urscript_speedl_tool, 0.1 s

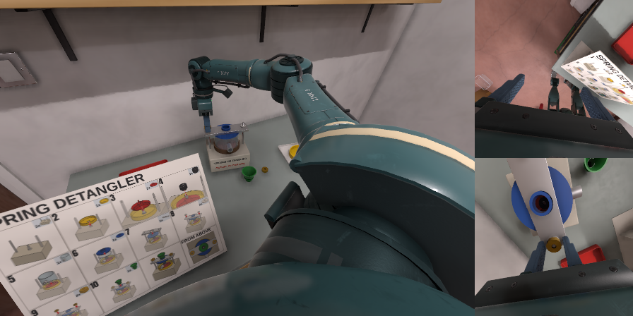R -116 369 605, -1 100 0, 17 0 -99, 34. L -482 165 9, 0 100 0, 63 0 78, 110. Base. Head -51 41. Camera 554, 0 66 75, 100 0 0

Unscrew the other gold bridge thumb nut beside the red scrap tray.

speedl(in_tool([-0.003, -0.001, 0.001, 0.03, 0.00, 0.95]), a=5) # right
rq_move(208) # right
speedl(in_tool([0.000, 0.000, 0.000, 0.00, 0.00, 0.00]), a=5) # left
rq_move(0) # left
set_base([0.000, 0.000, 0.00])
set_head([0.00, 0.00])
